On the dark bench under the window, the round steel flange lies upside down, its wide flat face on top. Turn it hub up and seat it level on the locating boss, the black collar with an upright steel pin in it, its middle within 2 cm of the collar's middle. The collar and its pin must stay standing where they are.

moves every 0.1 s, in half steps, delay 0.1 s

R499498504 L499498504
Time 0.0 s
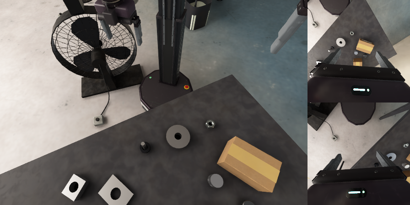C561 R465588363500600500593500464110e429466410 L565554301500600500593500464110e590475373

L505510508495502502500
L512526518484506507500
L516552525477510510500e583548547
L514576531472514511500e592572550
L498592527472516511500e583590541
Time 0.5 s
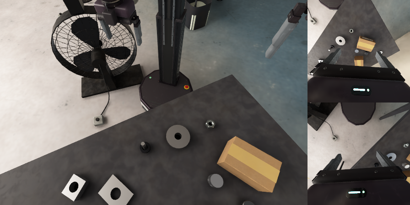C561 R465588364500600500593500464110e429466410 L569566305493599485590500457110e608486382

L478596519475516510500e561588526
L462594509477514508500e536574507
L450592502480514507500e523560496
L445590498483514506500
L442584495485514505500
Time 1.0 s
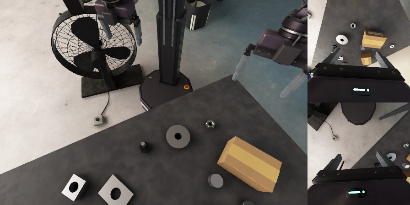C561 R465588363500600500593500464110e429466410 L558592307481593467583497445110e618506384

L447574492488514504500
L458560492490510503500
L462550494493508502500e496648494
R499500504 L456554492494510500500e479638492
L440564488496514500500e462628483
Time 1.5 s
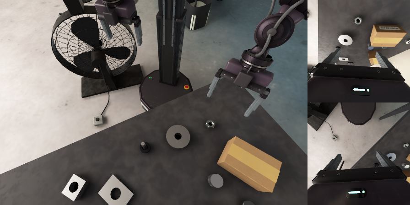C561 R465588364500600500593500464110e429466410 L545610304475589462577494436110e617540379

L430574486498514499500
L427576485498514499500
L429574483500514500500
L434576483504514500500
L434578483507514498500
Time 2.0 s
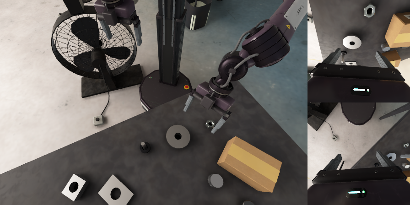C561 R465588364500600500593500464110e429466410 L526632299470589467567495426110e601566373

L438580483510514497500
L449572487510512497500
L466556493508510497500
L484536498505506498500
L496512500
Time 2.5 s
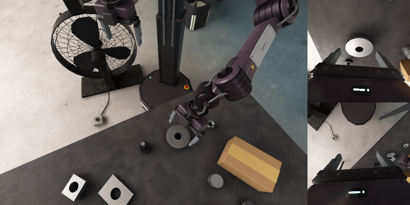C561 R465588363500600500593500464110e429466410 L514649295469593478558500419110e585574366

hold
L501498503
hold
L498506499
L495520492
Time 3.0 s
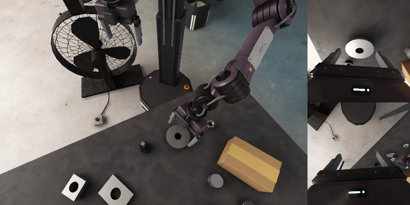C561 R465588364500600500593500464110e429466410 L514651295469593478558500419110e585575366

L491528490503500499500
L490526494
L493520497
L496510500
L497502501
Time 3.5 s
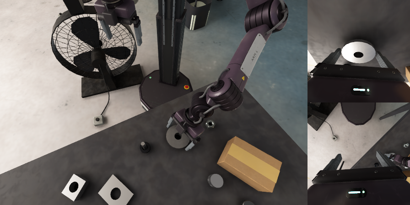C561 R465588363500600500593500464110e429466410 L512657293470593479558501419110e580576364

hold
hold
L499498502499498502476
hold
L499498502498500499500
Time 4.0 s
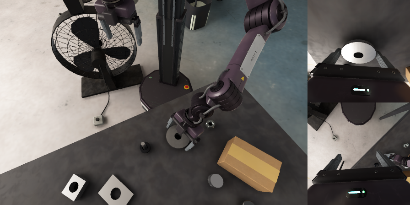C561 R465588364500600500593500464110e429466410 L512657292469593479559501419105e580577365

hold
hold
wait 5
L500496504
hold
hold
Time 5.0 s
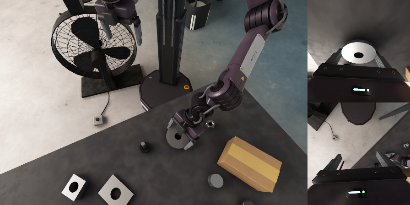C561 R465588363500600500593500464110e429466410 L512657293469593478559500419099e580577365

hold
R502502511499510491500 L499486504500500500500
R504506519500518483500 L499476504499502502500
R505514526500522478500 L496464500498502506500
R509520527500526477500 L496462505499504508500
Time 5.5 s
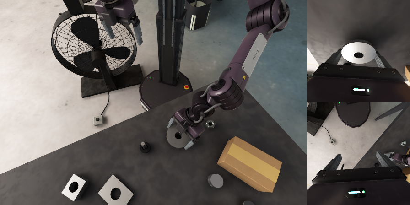C561 R466590366510599500588491453110e421469411 L512654293468592479558501419099e582576365

R516524513501526475500 L498460506498504510500
R524524494501526475500e443550480 L500460504499502508500
R524522482501526475500e440562479 L500464504499502508500
R523518474499526474500e440568483 L496466505498504510500
R521514474499526476500e445568487 L497466507499504508500
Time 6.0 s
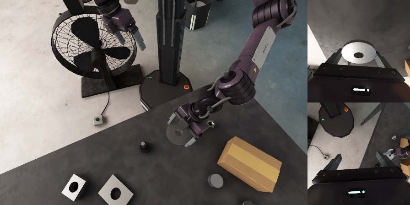C561 R472597364534594495569472433110e404482407 L511646293459589479555506417099e586574366

R520512471500526477500 L496464509499504508500
R520510471501526475500 L496464511499504508500
R522508470499526474500e463560496 L498466510501502509500
R521508467499526476500e463570496 L498466510500502511500
R519508467501528475500 L496468509498504510500
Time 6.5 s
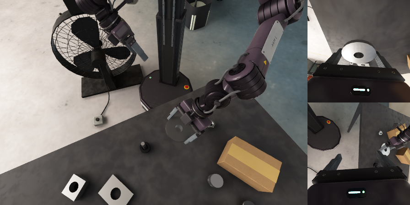C561 R478600354552584485542459419110e393499406 L510638295452585481552511415099e590572368

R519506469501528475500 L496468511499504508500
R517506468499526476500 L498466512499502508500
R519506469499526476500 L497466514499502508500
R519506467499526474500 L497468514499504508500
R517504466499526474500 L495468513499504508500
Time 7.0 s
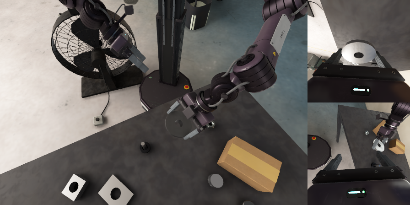C561 R484602344565570470509454412110e389513406 L510630298445581482548514414099e594571369

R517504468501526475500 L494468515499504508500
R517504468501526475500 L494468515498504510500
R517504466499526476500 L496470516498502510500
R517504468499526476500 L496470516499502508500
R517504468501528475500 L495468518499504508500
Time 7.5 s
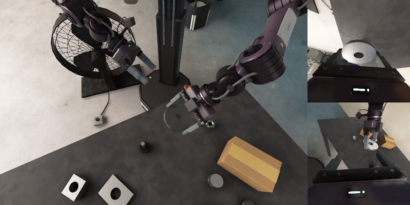C561 R489604334570554453476456413110e388526405 L508623301438577483545517412099e597569372

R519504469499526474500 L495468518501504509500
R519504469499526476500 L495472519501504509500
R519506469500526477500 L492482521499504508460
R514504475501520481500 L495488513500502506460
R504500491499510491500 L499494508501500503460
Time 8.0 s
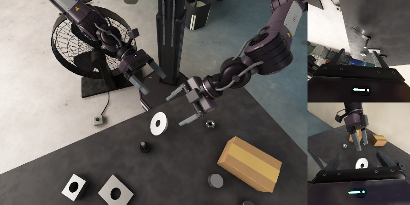C561 R494606324567540437448465422110e391540403 L507617305432571485540520411086e600568374

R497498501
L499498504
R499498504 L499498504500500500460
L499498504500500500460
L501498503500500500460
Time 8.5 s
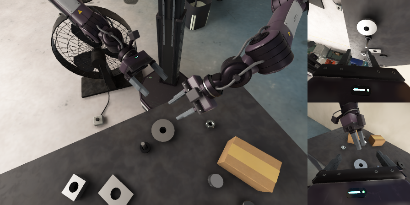C561 R494606324566539436446465423110e391541404 L507617305431571486540521411046e600568374

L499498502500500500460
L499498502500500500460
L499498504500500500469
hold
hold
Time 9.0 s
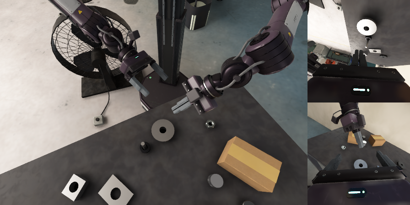C561 R494606324567539436446465423110e391541404 L507617305431571486540521411000e600568374

L508514507495508496540
L513534511490516492540
L509554505487522489540
L497570497489524485540
L482574486489524485540
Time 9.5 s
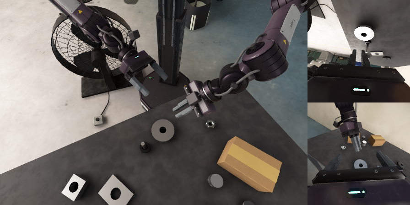C561 R494606324566539436446465423110e391540404 L509628306435576490527511404029e597569372

L471572480489526485540
L467570481491526484540
L467566485492524482540
L475552493495520485538
L486536497495514490500
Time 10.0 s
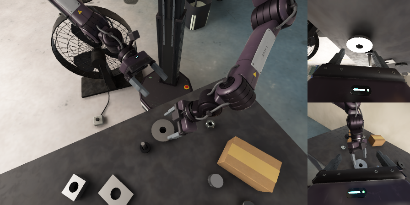C561 R493606324566539436446465423110e391540404 L500647301445584499505501400101e580573361

L496518500
hold
hold
hold
L489512502
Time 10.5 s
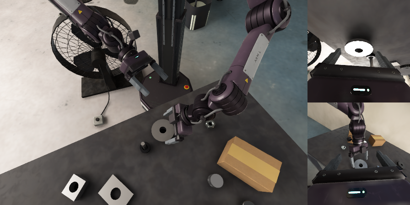C561 R494606324567539436446465423110e391540404 L500650300447585499502500400110e578573360

L480528501
L478528502
L484520502
L490514503
L495508502
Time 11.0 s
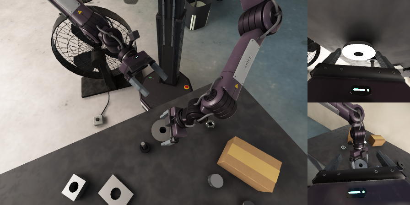C561 R493606324567539436446465423110e391540404 L496657300447585499502500400110e573575360

hold
hold
L499498502500500500476
hold
L499496504
hold
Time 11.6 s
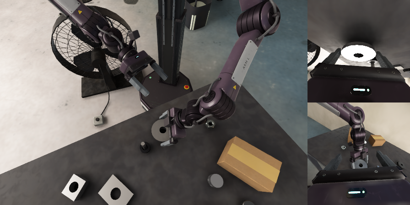C561 R494606324567539436446465423110e391540404 L495657300447585499502500400099e572575360

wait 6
L500496504
hold
hold
R496498511501508492500 L500462504502498501500
R490498520503516482500 L502428505504494501500
R481496531502520477500 L500404500505490504500
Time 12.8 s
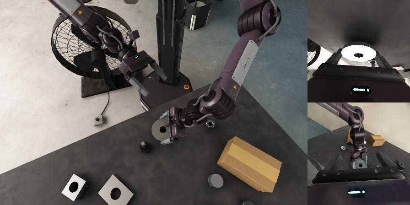C561 R493606325566537434442469425110e390543406 L496653300447585499504501400099e576574360

R475496531502520477500 L505396504509488505500
R481500510503520475500 L507392505509486505500
R493504480503522475500 L509398504509484505500
R505506464503522475500 L514402503510486506500e524472492
R515504461503522475500 L516404502510486508500e534456485
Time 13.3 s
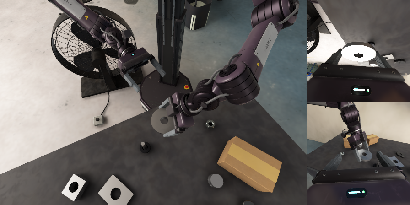C561 R489606326558525422423486438110e391554410 L498627301444583499516510402099e584568359

R514502469502520479500 L515420506509486505500e533452487
R509500482500516483500 L512442509507490505500e523464492
R502498494500508489500 L504466506e509480493
Le500492494
L497492501500498500500
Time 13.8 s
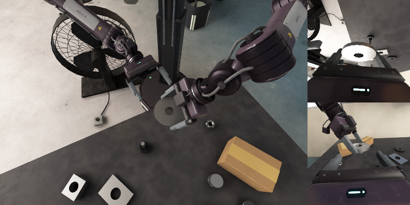C561 R492607319550517415414500449110e396561409 L501612302441581499524517404099e590560358

R497498501
L500492504499500502500
hold
L500494504
hold
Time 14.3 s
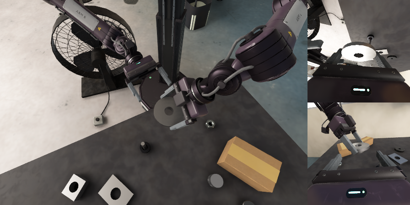C561 R492607319551517416414500449110e396561409 L501612302441581499525517405099e590560358

R498496506
R497496507
L499494504
hold
R500498504
hold
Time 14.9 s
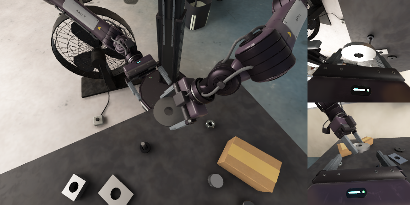C561 R492607319551517416414500449110e396561409 L501612302441581499525517405099e590560358

R504500495
R515504473
R527508453
R538512440
R538512440
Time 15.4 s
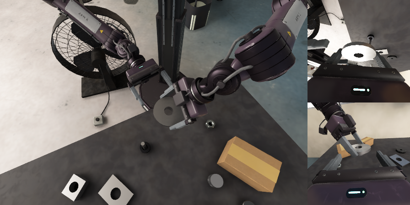C561 R496609311551517416414500449110e404563403 L501612302441581499525517405099e590560358

R531508452500502500500
R520504469
R510502485
R503500493 L499494504
hold
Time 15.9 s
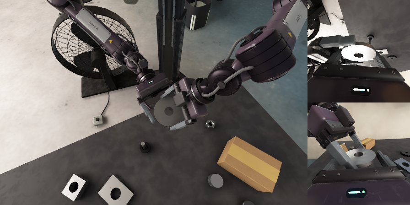C561 R503611300550517415414500449110e412565398 L501612302441581499525517405099e590560358

hold
R500498504500500500476
hold
hold
hold
